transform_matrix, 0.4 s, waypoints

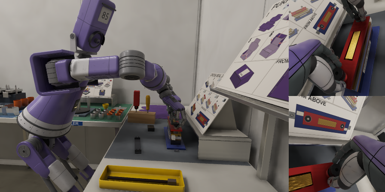R 574 -57 117, 0 0 -100, 76 -65 0, 33, tips 15 23 125, 24 71 125, 6 71 126, -10 40 65. L 574 143 116, -1 1 -100, -69 73 1, 33, tips 15 -23 125, 24 -71 126, 7 -71 125, -10 -40 65. Base. Camera 460 -887 382, -6 99 -16, 100 6 2
right matrix: 0.654 0.757 0.004 0.574 0.757 -0.654 -0.002 -0.057 0.001 0.004 -1.000 0.117; gripper: 0.033; thumb: 0.015 0.023 0.125; index: 0.024 0.071 0.125; middle: 0.006 0.071 0.126; ring: -0.010 0.040 0.065
left matrix: -0.728 -0.686 -0.005 0.574 -0.686 0.727 0.011 0.143 -0.004 0.012 -1.000 0.116; gripper: 0.033; thumb: 0.015 -0.023 0.125; index: 0.024 -0.071 0.126; middle: 0.007 -0.071 0.125; ring: -0.010 -0.040 0.065
base: 0.000 0.000 0.000

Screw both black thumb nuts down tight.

right matrix: 0.025 1.000 0.001 0.574 1.000 -0.025 0.003 -0.056 0.003 0.001 -1.000 0.117; thumb: 0.015 0.022 0.125; middle: 0.006 0.071 0.125
left matrix: -0.118 -0.993 -0.004 0.574 -0.993 0.118 0.007 0.143 -0.006 0.005 -1.000 0.116; thumb: 0.015 -0.022 0.125; index: 0.023 -0.071 0.126; ring: -0.010 -0.040 0.066
